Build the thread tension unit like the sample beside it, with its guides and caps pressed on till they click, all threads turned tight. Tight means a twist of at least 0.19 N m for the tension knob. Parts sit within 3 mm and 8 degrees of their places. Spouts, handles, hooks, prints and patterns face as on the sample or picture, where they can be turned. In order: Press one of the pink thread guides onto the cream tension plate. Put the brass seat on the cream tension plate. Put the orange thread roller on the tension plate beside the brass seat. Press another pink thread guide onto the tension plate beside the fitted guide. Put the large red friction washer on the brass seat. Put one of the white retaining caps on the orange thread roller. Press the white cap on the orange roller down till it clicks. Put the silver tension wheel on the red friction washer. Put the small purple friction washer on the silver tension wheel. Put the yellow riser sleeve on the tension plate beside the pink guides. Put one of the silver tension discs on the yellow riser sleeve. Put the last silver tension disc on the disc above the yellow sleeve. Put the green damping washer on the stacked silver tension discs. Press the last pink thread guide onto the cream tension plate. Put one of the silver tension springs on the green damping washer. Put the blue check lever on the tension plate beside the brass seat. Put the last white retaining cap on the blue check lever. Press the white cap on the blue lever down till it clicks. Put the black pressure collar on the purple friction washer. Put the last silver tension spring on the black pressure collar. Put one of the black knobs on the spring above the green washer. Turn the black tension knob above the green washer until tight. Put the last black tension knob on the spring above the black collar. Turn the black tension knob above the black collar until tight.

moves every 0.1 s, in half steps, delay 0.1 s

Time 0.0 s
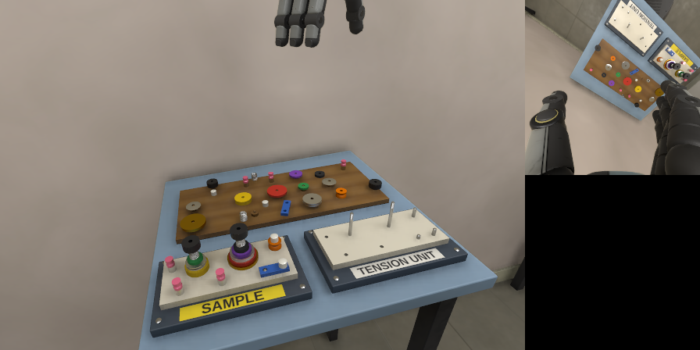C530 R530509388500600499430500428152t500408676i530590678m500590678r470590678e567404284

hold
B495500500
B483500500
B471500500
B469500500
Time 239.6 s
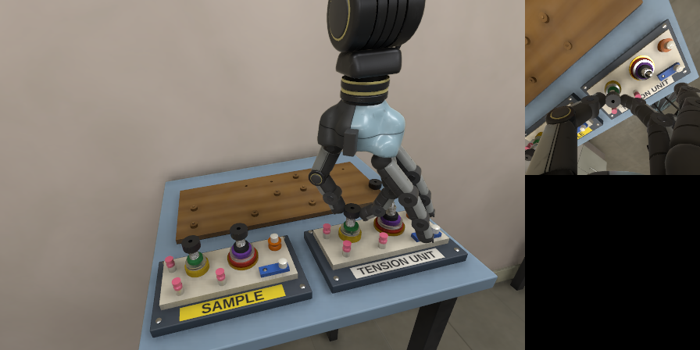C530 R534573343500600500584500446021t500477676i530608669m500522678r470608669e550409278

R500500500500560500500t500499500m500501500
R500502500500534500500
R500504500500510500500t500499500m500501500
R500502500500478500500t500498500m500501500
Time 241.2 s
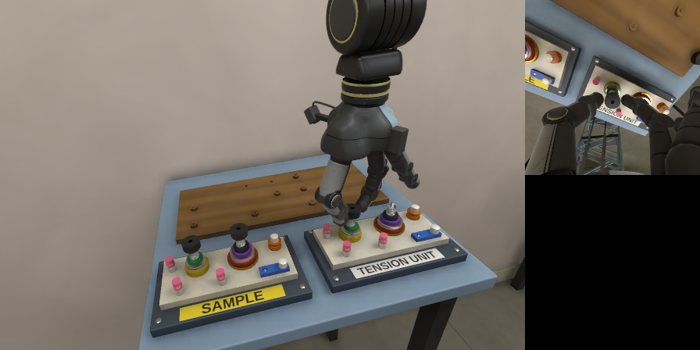C530 R534573343500600500574500567030t500472676i530624657m500525678r470622659e559408282

R500500500500400500500r500504496
R500500500500400500500
R500500500500400500500
R500500498500402500500e529502515
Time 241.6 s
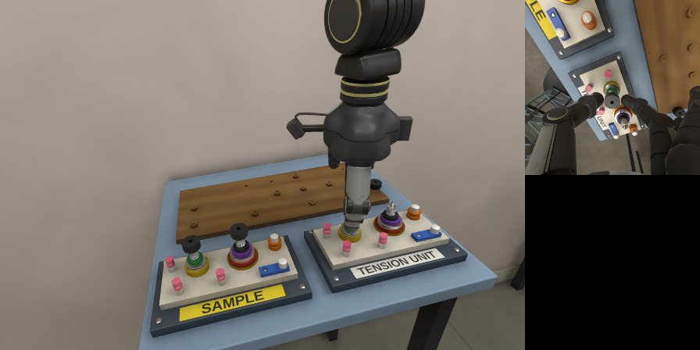C530 R534573343500600500511500599030t500472676i530624657m500525678r470621660e563408284

R500500500500402500500
R502500500500400500500
R500500500500400498500
R500500500500402498500
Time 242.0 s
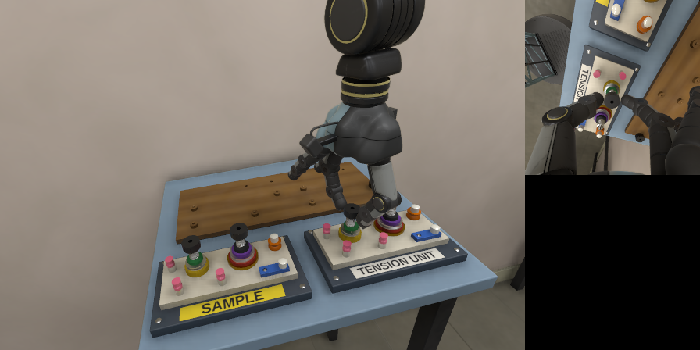C530 R534573343500600500442500582030t500472676i530624657m500525678r470621660e569408287

R500500500500402500500
R502500500498400500500
R502500500500400500500
R500500500500400500500e533506517
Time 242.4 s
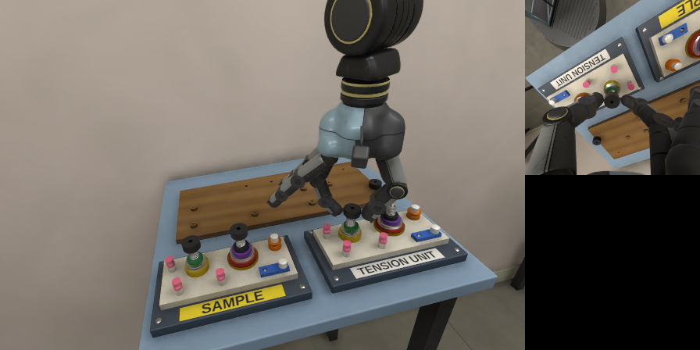C530 R534573343500600500403500523030t500472676i530624657m500525678r470622660e574409289

R500500500500400498500
R502500500500400498500
R500500500500400500500
R500500500500398500500
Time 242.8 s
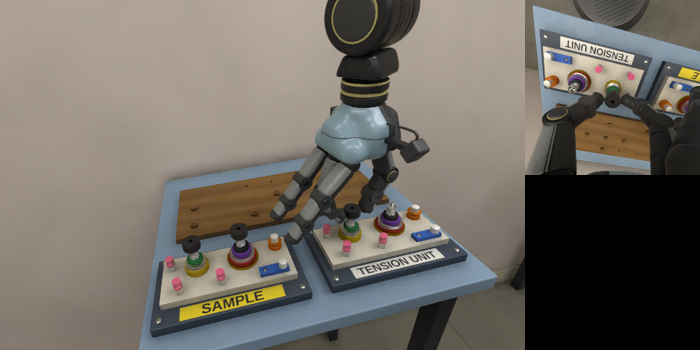C530 R534573343500600500412500452030t500472676i530624657m500525678r470622660e580410293

R500502500500398500500e542512524
R500502500500396498500
R502500500500396498500
R500500500500396500500
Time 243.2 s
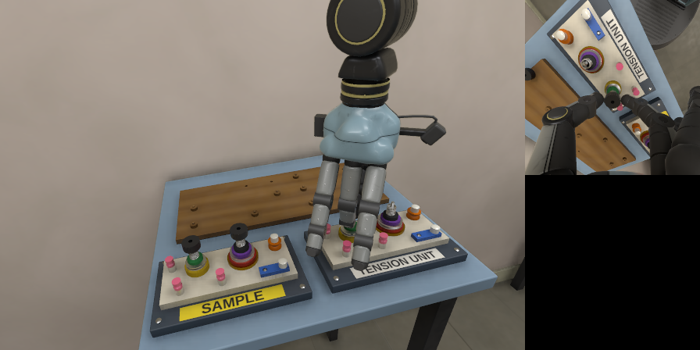C530 R534573343500600500468500405030t500472676i530624657m500525678r470622660e588412297

R500500500498396500500
R500500500498396500500
R500500500500400500500t500503500m500498500r500503497
R500500500500416500500t500507500m500494500
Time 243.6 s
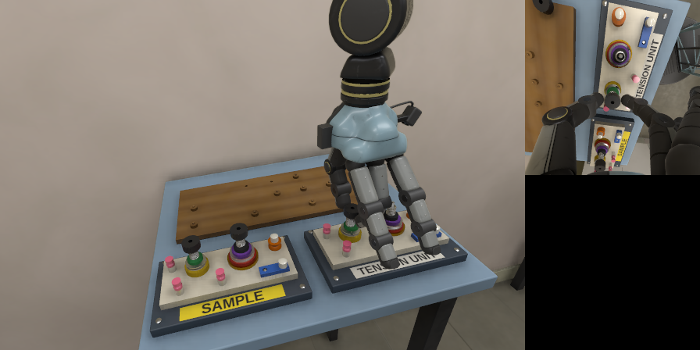C530 R534573343500600500542500409030t500472676i530624657m500525678r470622660e598416303

R500502500500436500500t500510500m500491500e548528526
R500502500500464500500t500506500m500494500
Rt500502499m500496499
Rt500503498i500495505m500493497r500501499
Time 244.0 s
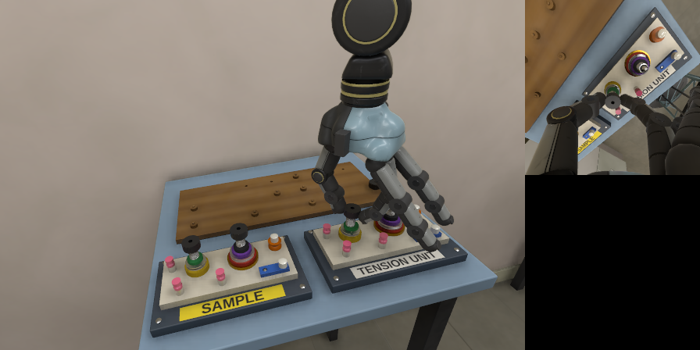C530 R534573343500600500580500439021t500477677i530624657m500522679r470621661e606421307

Ri500493506r500498501
R500500500500506500500t500504498i500493506m500494497r500497502
R500500500500524500500i500494505m500495498r500498501
R500500500500548500500i500494504r500501499
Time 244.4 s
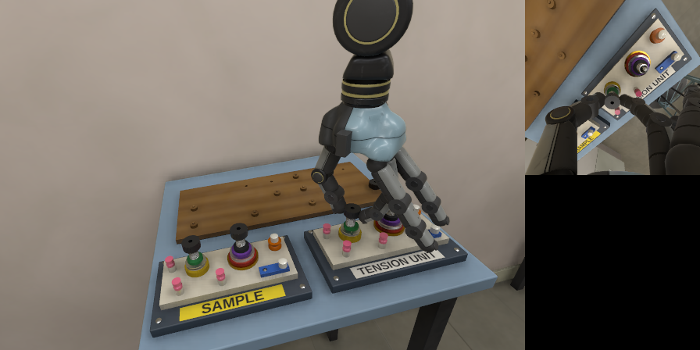C530 R534573343500600500579500439021t500477676i530618662m500521678r470615665e606421307

R500500500500574500500
R500498500500594500500
R500498500500602500500i500496503r500504497
R500498500500604500500
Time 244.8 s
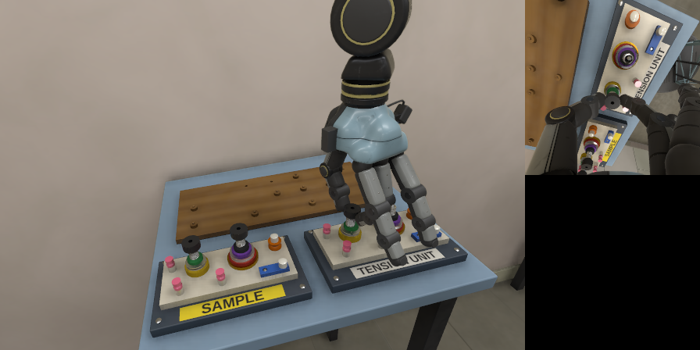C530 R534573343500600500541500409021t500477676i530612667m500521678r470611668e599417303

R500498500500604500500e456482476
R500498500500604500500
R498498500502604500500
R498498500502604500500
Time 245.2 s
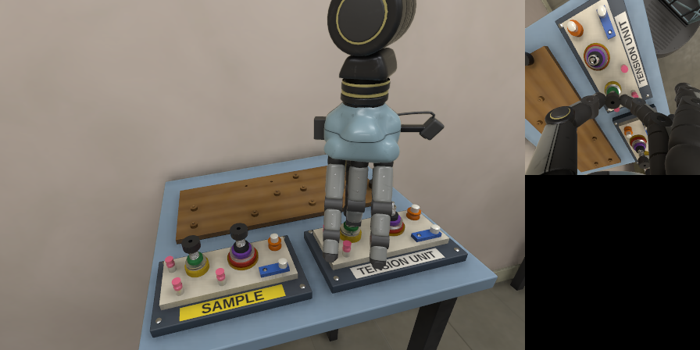C530 R534573343500600500467500406021t500477676i530609669m500522678r470612667e589413298

R498498500500604500500
R500498500500602502500
R500500500500600502500
R500498500500598500500
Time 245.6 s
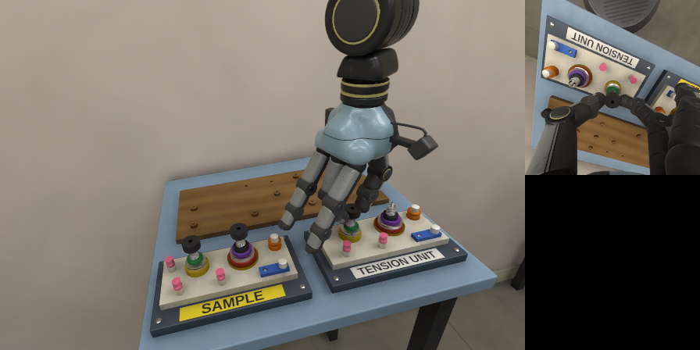C530 R534573343500600500411500454021t500477676i530609669m500521678r470612667e581411293

R500498500500598500500
R500498500500598500500
R500498500500600500500
R500500500500600500500
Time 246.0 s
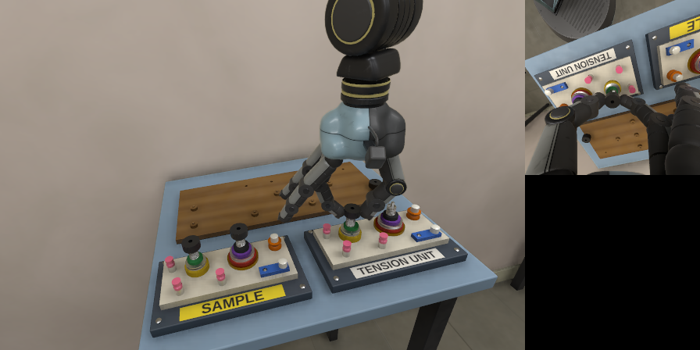C530 R534573343500600500403500523021t500477676i530609669m500521678r470612667e574409290

R498498500500600500500
R500498500500598502500
R500498500500598502500e483498490
R500498500500600500500
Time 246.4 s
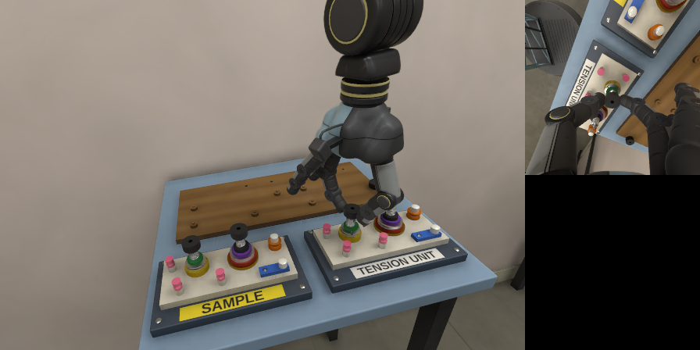C530 R534573343500600500443500582021t500477676i530609669m500521678r470612667e569409287

R498500500500600500500
R498500500500600500500
R500498500500600500500
R498498500500598500500
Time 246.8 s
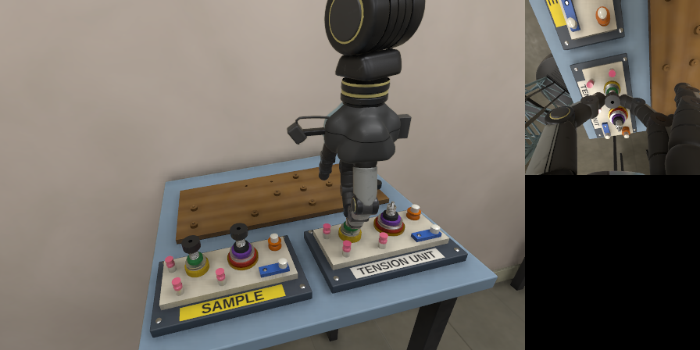C530 R534573343500600500511500599021t500477676i530609669m500521678r470612667e564408285

R498500500500598500500
R500500500500600500500
R500500500500600500500
R498498500500598500500
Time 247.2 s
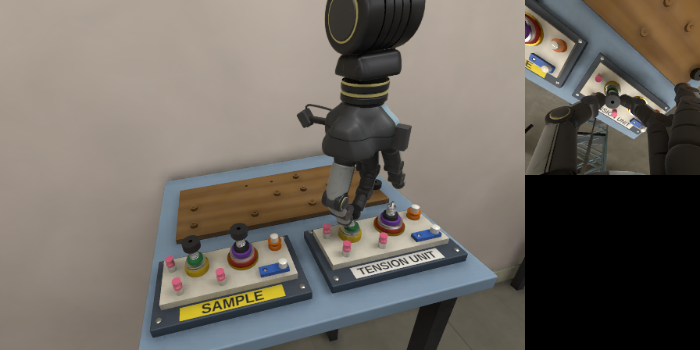C530 R534573343500600500574500567021t500477676i530609669m500521678r470612667e559408283

R500498500500598500500
R500500500500600500500e483500490
R498500500500600500500
R500500500500600500500
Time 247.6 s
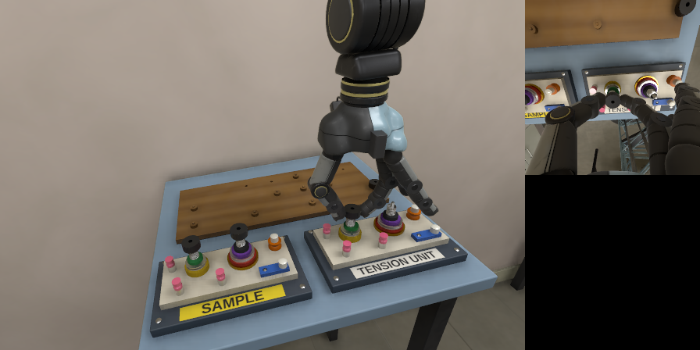C530 R534573343500600500600500501021t500477676i530609669m500522678r470612667e554409280

R498500500500598500500
R498498498500598500500t500503499i500501499m500495498r500502498
R500498498500584500500t500501500i500500499m500498500r500501499
R500500498500566500500t500499500i500500501m500499500r500501500
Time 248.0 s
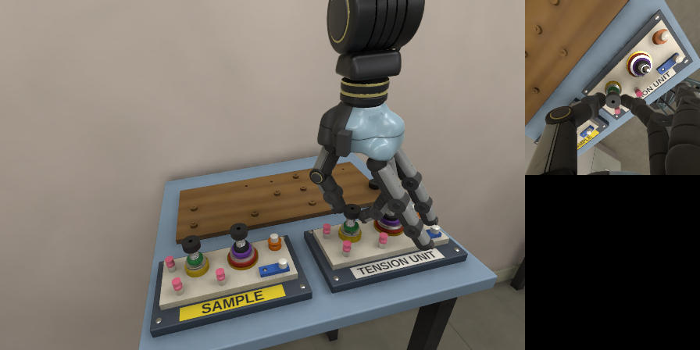C530 R534573343500600500576500435021t500477676i530609669m500522678r470612668e549409278

R500500500500540500500m500501500
R500502500t500499500
R500502500500484500500t500499500m500501500r500501500
R500500500500456500500t500497500m500503500r500501500
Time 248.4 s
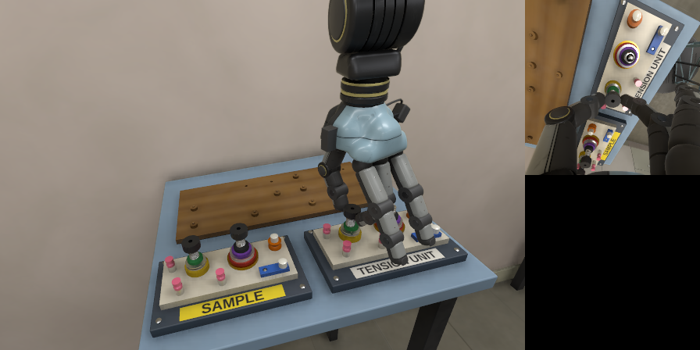C530 R534573343500600500551500414024t500476676i530609669m500523679r470612667e546410277

R500500500500428500500t500497500r500499501
R502500500500410500500i500503498r500502499
R500500500500402500500i500509493r500507494
R500498500502400500500t500499500i500510492
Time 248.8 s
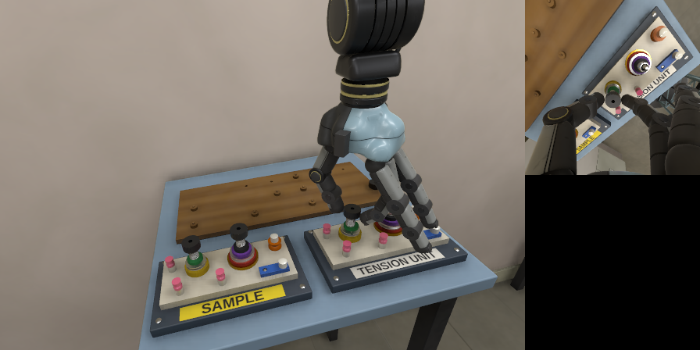C530 R534573343500600500584500446029t500473676i530609669m500526679r470613667e550409278

R500498500502400500500i500510492r500509492e533496513
R502500500500400500500i500508493r500510492
R502500502500400500500i500506495m500499500r500508493
R500500500500400500500r500507494
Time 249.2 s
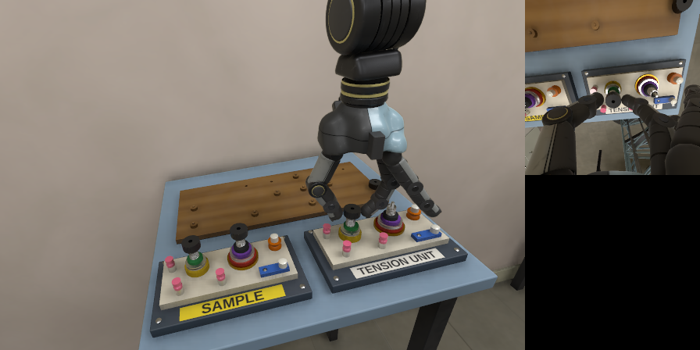C530 R534573343500600500599500515030t500473676i530621660m500526679r470617664e556408281

R500498498500402500500i500502498
R500500500500402498500r500505496
R500500500500400500500r500505496
R500500500500400500500r500503497
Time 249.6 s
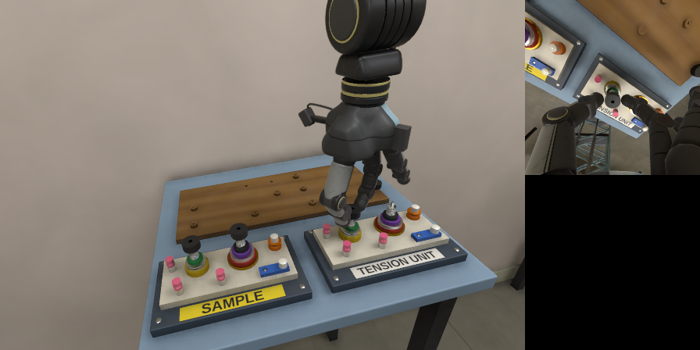C530 R534573343500600500564500577030t500472676i530624657m500525679r470622660e560408283

R502500500500402500500
R500500500500400500500r500502498
R500500500500400500500e529502515
R502500500500400500500
